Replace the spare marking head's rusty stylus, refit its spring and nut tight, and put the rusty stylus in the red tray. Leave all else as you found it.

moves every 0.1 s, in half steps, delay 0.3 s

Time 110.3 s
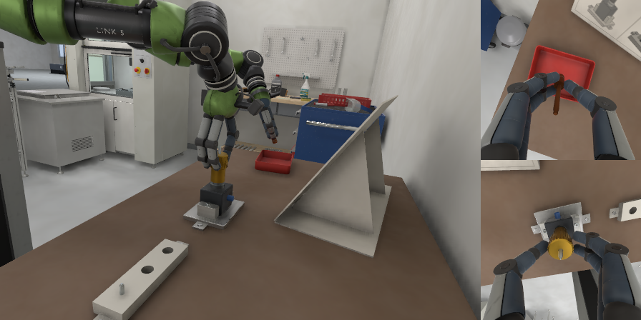C517 R493541391500600499472499404036t500473645i512526646m488526647e404472363 L530544480542591498495500400006t500512645i512490646m488489646e426477473

R494496499501374494500
R494496499499374492500t500499501
R494496499497374492500t500499501
R493496497495374493500
R493496497493374493500i500501500
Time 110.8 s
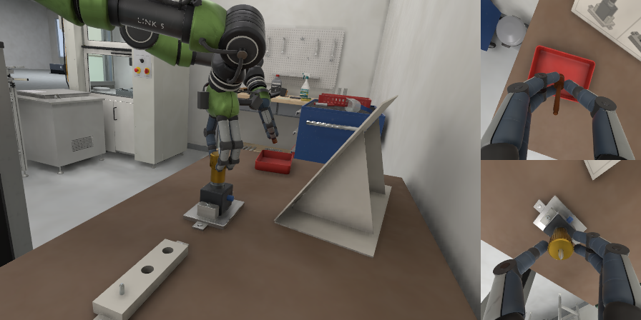C517 R493541391504600501563498423038t500472645i512527646m488527647e420460366 L530544480542591498495500400006t500512645i512490646m488489646e426477473

R495496497491374494500
R496496499491374496500
R495496497489374498500
R495498497488376500500
R498498498488376500500
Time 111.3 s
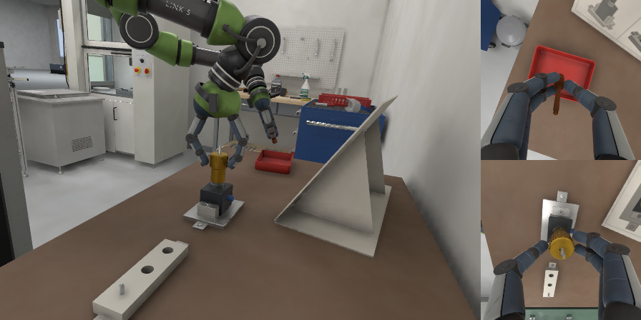C517 R493541391508600503599491508039t500471646i512528646m488528647e427452373 L530545480542591498495500400006t500512645i512490646m488489646e426477473

R498498498488374502500
R498498498491374504500
R498498498491374506500
R500498498493374505500
R500498498494374503500
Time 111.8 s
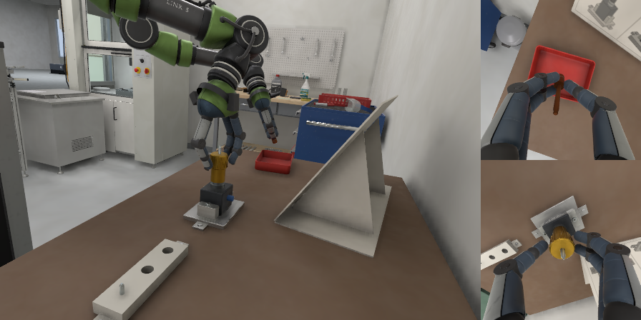C517 R493541391505600502550496587039t500471646i512528646m488528647e419458378 L530545480542591498495500400006t500512645i512490646m488489646e426477473

R500498498496374503500
R498498498498374500500
R498498500500374498500
R498500498502374498500
R498498498502386498500t500505500i500496501m500495500
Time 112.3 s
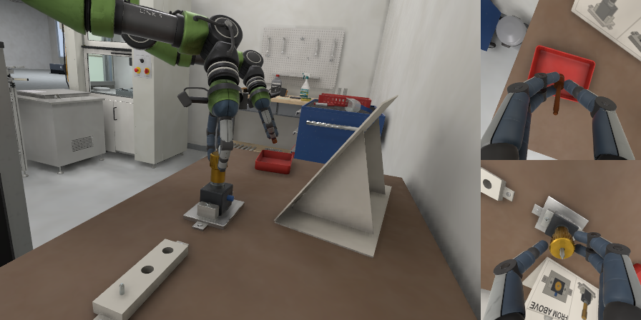C517 R493541391499600500457500590039t500471646i512528646m488528647e405470375 L530544480542591498495500400006t500512645i512490646m488489646e426477473

R498498498502406498500
R500498500501436496500t500505500i500495500m500495500
R500498498502466498500t500501500i500494500m500495500
Ri500494500m500499500
R498498498t500506498i500495498m500495498
